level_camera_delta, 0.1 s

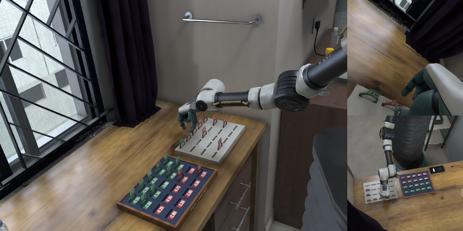R -7 705 1122, -6 100 4, -78 -7 62, 10, tips 15 29 124, 15 65 126, 7 43 74, -10 40 66, -21 39 59. Base. Camera 1531, -4 50 87, 100 9 0

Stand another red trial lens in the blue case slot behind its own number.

R500521500499499501493t500504500i500494500m500500499r500500500l500500500 B500500500
